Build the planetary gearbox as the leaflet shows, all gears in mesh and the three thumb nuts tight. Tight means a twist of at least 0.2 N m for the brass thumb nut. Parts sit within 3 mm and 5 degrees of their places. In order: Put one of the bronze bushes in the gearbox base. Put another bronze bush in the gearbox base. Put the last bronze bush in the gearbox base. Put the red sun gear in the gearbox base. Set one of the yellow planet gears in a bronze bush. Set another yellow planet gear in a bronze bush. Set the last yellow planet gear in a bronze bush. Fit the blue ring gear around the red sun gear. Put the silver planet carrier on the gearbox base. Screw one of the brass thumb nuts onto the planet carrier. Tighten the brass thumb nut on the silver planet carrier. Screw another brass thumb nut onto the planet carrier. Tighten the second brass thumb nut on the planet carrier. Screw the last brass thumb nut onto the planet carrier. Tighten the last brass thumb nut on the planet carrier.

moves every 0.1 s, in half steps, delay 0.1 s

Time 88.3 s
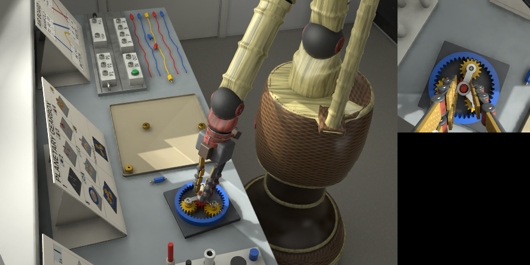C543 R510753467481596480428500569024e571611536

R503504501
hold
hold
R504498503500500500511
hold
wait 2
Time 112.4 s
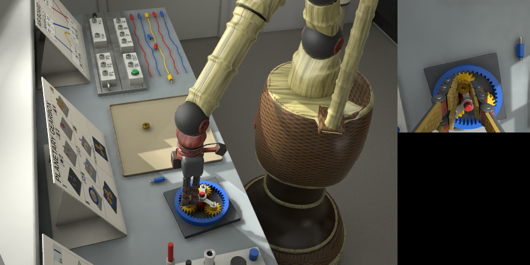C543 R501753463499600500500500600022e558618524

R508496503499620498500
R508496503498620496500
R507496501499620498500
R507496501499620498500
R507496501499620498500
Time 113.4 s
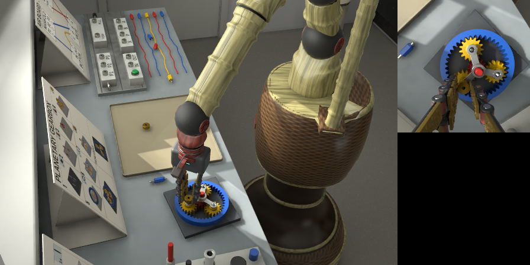C543 R501753463499600500589501454022e558618524

hold
hold
hold
hold
hold
hold
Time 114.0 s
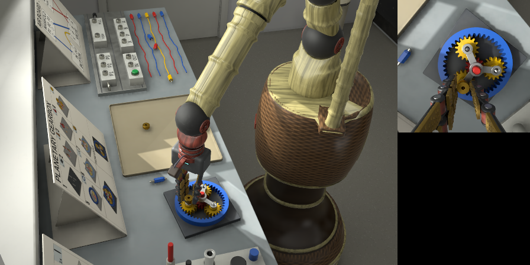C543 R501753463499600500588501452029e558618524

hold
hold
hold
R501486502498452501500
R501478502498402501500
R503478501500382500500
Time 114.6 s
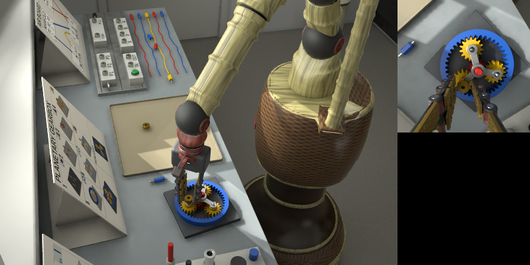C543 R501751463499600499600501496029e558617525

R504486503500380500500
R503492501500380500500
R501496502500380500500
R501498502500380500500
R502496504500382500500
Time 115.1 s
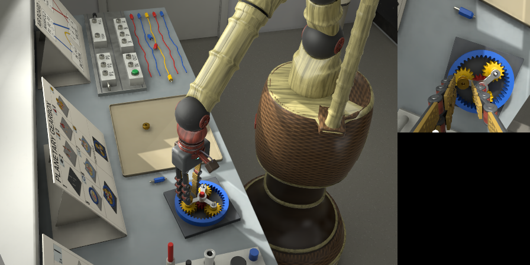C543 R501750463500600500557500582029e559617525

R504496503500382500500
R503496501501380502500
R503496501501380502500
R503496501500382500500
R501496502500382500500
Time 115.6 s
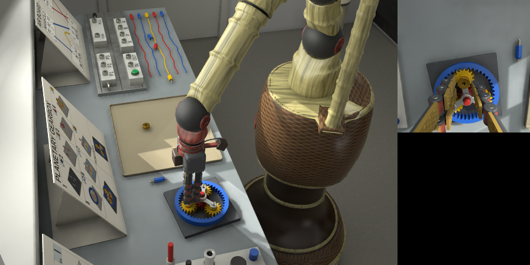C543 R501750463500600500452500588029e559617525

R501498502500382500500
R501496502500382500500
R504496503500380500500
R503496501498380501500
R503496501498382501500
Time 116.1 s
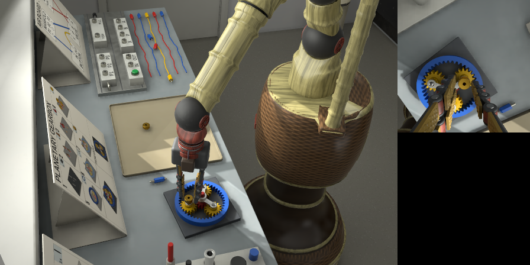C543 R501750463500600499401500485029e559617525

R501496502500382500500
R502496504501380502500
R502498504500380500500
R503500501500386500500
R503506501498408501500
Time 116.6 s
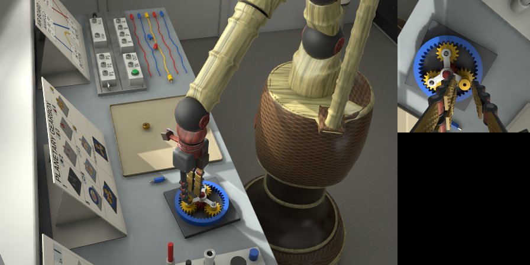C543 R501750463500600500457500410029e558617525

R503512501498432501500
R501510502500446500500
R501504502500452500471
R503500501498470501500
hold
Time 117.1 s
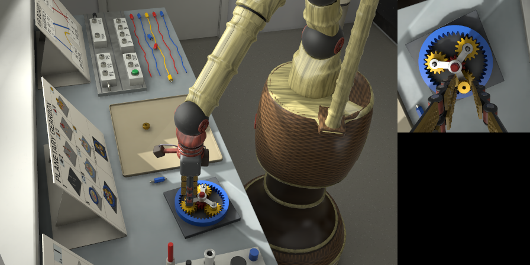C543 R501753463500600500505500400029e558618524

R501496502500498500500
R501494502
hold
Re504516503
hold
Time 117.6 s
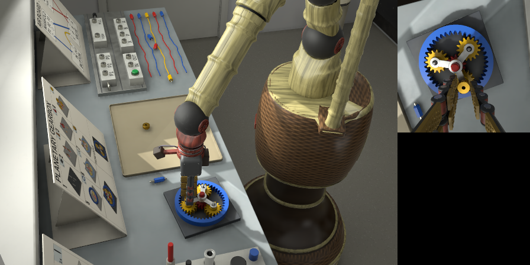C543 R501753463500600500506500400022e558619524

hold
hold
R502496504501508502500
R502496504501550502500
R502496504500594500500
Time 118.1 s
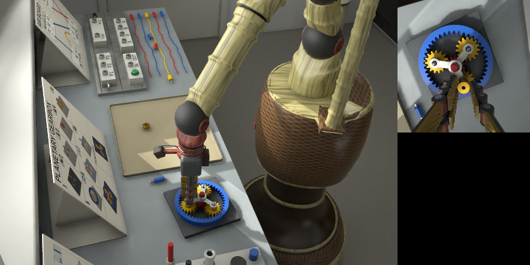C543 R501753463500600500482499402022e558619524

R502496504500614500500
R502496504500618500500
R503496505500620500500
R503496505500620500500
R503496505499620498500
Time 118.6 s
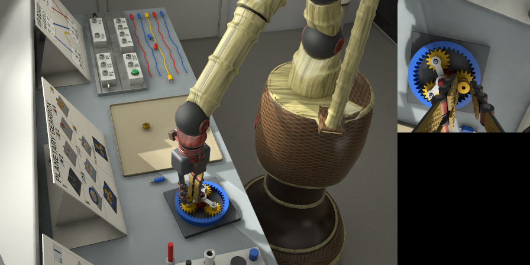C543 R501753463499600499408499460022e558619524

R506496506499620498500
R506496506502620499500
R506496506502620499500
R506496506501620497500
R507496505499620498500
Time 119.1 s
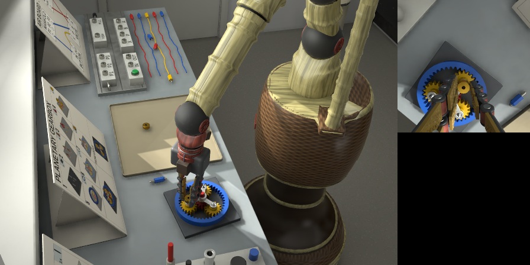C543 R501753463499600499431499572022e558619524

R507496505501620497500
R506496503501620497500
R506496503499620498500
R506496503499618498500
R506496503499618498500
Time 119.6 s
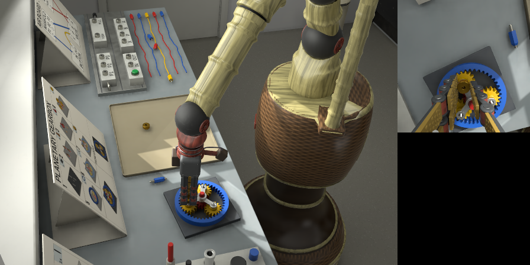C543 R501753463499600500522500598022e558619524

R508496503499620498500
R507496501497620499500
R507496501497620499500
R505496502497620499500
R505496502499620498500
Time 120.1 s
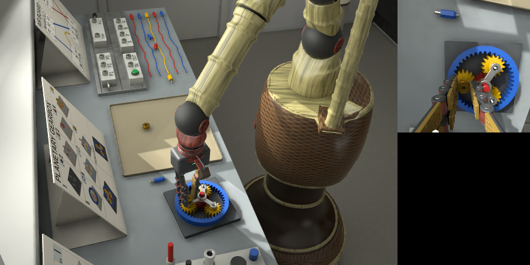C543 R501753463499600500597501525022e558619524

R504496500500620500500
R504496500500612500510
R504496500500570500507
R504496500500526500500
hold
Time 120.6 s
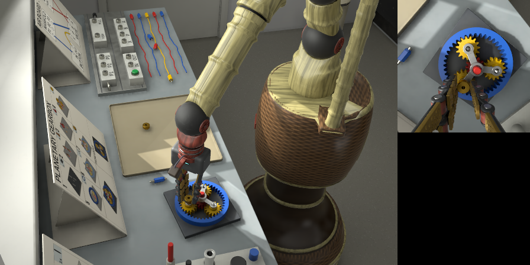C543 R501753463499600500588501452029e558619524

hold
hold
hold
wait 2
R502486504498452501500
R502478504498402501500
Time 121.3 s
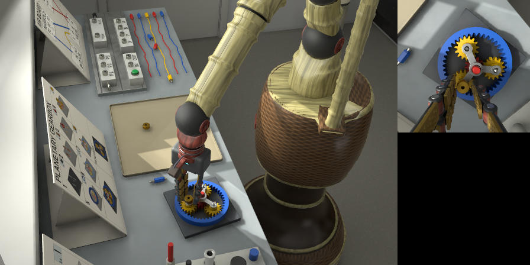C543 R501753463500600500590500456029e558618524

R501478502500382500500
R503486501500380500500
R502492499500380500500
R501496502500380500500
R501496502500380500500
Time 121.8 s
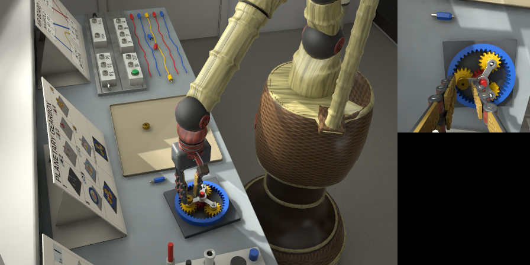C543 R501750463500600500581501559029e559617525

R504496503500382500500
R504496503501382502500
R504496503501380502500
R501496502500380500500
R501496502500382500500
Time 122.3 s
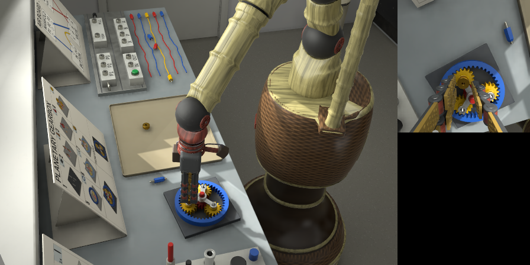C543 R501750463499600500483500599029e559617525

R501496502500382500500
R503496501500382500500
R503496501500382500500
R504498503498380501500
R502498504498380501500
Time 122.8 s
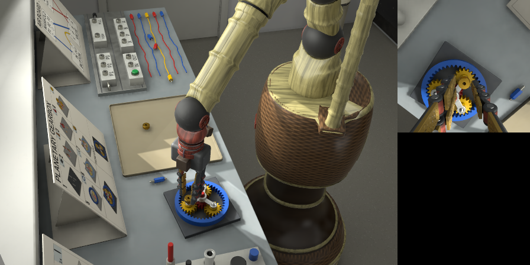C543 R501750463500600500404500529029e559617525

R501496502500382500500
R500494500501382502500
R503496501501380502500
R504498503500380500500
R504500503500386500500
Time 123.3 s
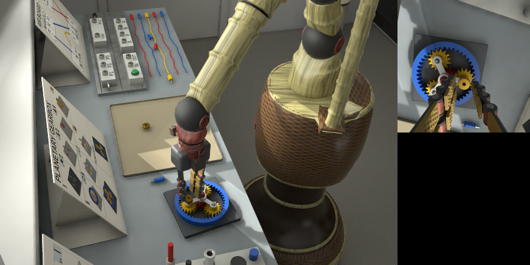C543 R501750463500600500431500427029e559617525

R501506502498410501500
R503512501498432501500
R503512501500444500500
R503506501500450500471
R501500502500470500500
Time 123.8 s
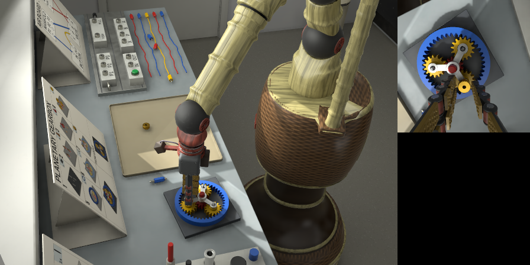C543 R501753463500600500497500400029e558619524

Re501514502
hold
hold
hold
hold
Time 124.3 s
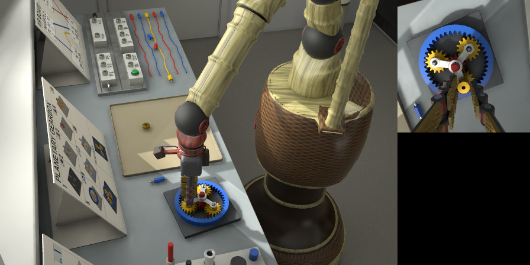C543 R501753463500600500506500400023e558619524

hold
R502496504500508500500
R502496504500546500500
R502496504500590500500
R502496504500612500500
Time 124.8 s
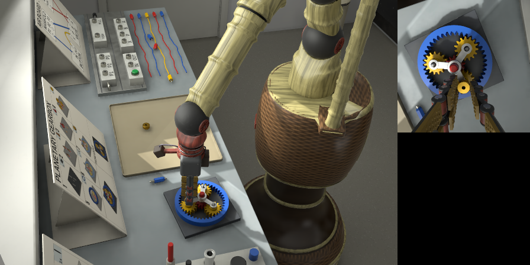C543 R501753463500600500483500401022e558619524

R502496504500618500500
R503496505500618500500
R503496505500616500500
R505496504500616500500
R505496504502618499500
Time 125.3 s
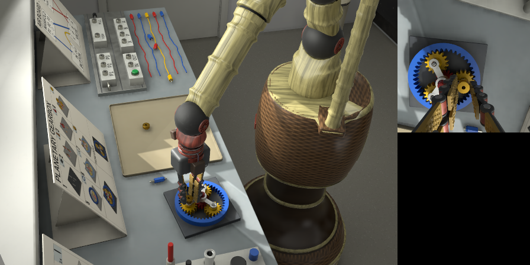C543 R501753463500600499406499467022e558619524

R506496506502618499500
R506496506502616499500
R506496506499616498500
R507496505500618500500
R506496503499618498500
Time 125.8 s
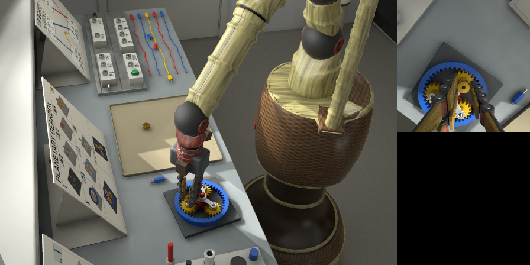C543 R501753463499600499426500567022e558619524

R506496503501618497500
R506496503501618497500
R506496503499616498500
R508496503499616498500
R508496503499618498500
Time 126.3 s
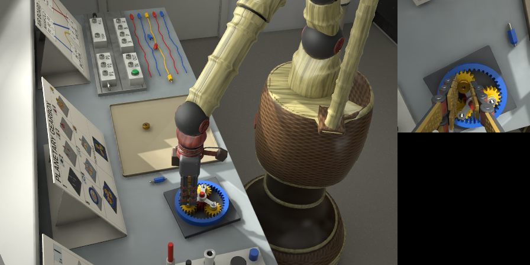C543 R501753463499600500523500597022e558619524

R507496501499618498500
R505496502499618498500
R505496502499618498500
R504496503499612498500
R504496503500572500500
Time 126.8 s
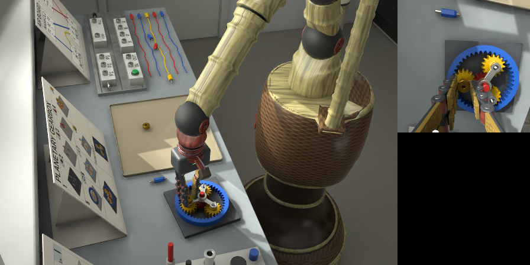C543 R501753463500600500596500527022e558619524

R505496504500530500500
R505496504
hold
R505496504500508500500
R505496504502548499500
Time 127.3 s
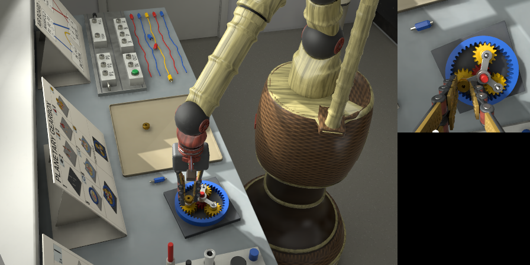C543 R501753463499600499600501506022e558619524

R505496504502584499500
R504498503500566500500
R504498503500530500500
hold
hold
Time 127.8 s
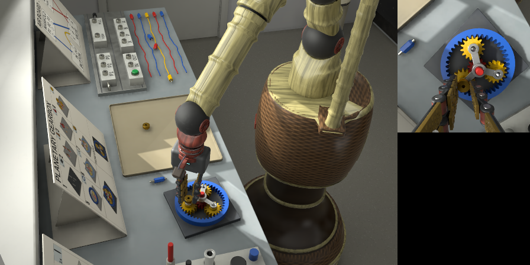C543 R501753463499600499594501465022e558619524

R505498504500518500500
R505498504500530500500
R505498504502524499500
Re498514496
hold
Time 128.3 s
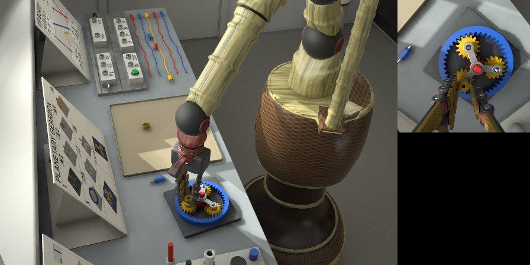C543 R501753463499600500588501453022e558619524

hold
R505498504500502500510
R505498504500502500507
hold
hold
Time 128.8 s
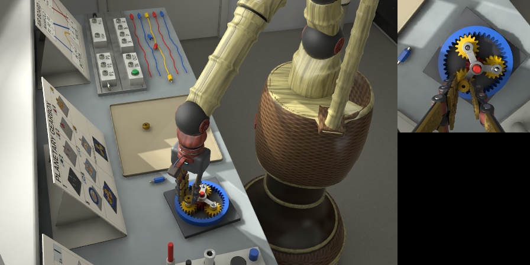C543 R501753464499600500588500452028e558619524

hold
hold
hold
hold
R504470512
R506448528500498500510
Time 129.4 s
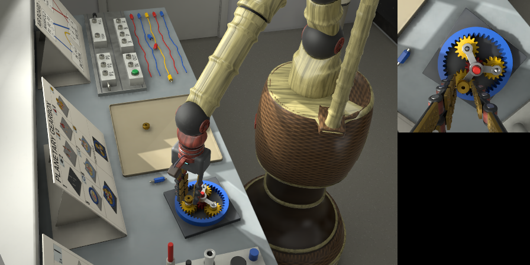C543 R501752464499600500588500452029e559618525

R508444559500484500500
R513462588500466500500
R511478603500448500500
R511490607502432499500
R515496610502426499500
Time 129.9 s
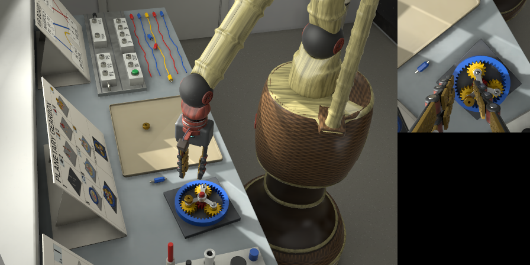C543 R504743486499600499599500486039e565608541

R514496608502424499500
R516496611503424501500
R513498611503424501500
R513498611503424501500
R513498611503424501500
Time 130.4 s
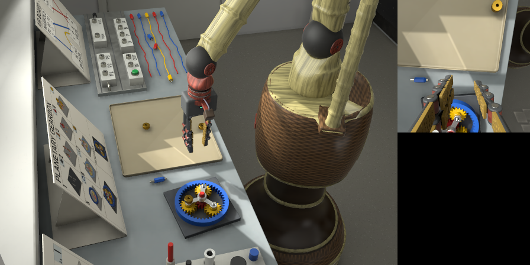C543 R507743513500600499588501548039e572602556

R513496611503424501500
R512498609503424501500
R512506609503424501500e516498539
R512518604503424501500
R511540585503424501500
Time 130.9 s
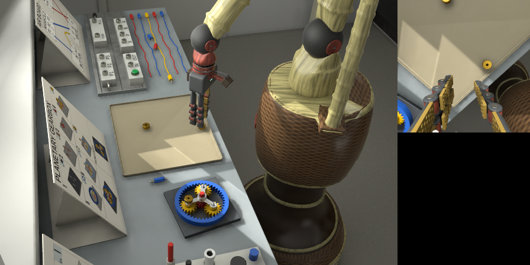C543 R511745542499600499535502594039e578599568

R508560559503428501500
R505566531503438501500
R502554512503450501500
R502530504503472501500
R503508501
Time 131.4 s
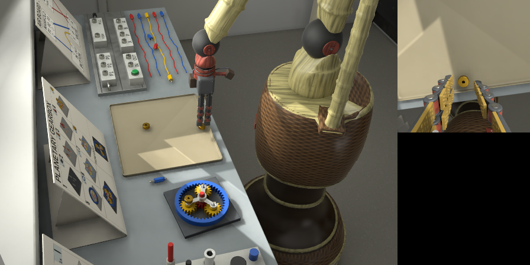C543 R512760552500600499479501598039e569604567

hold
hold
R501506502500500500500
R501516502
R503516501
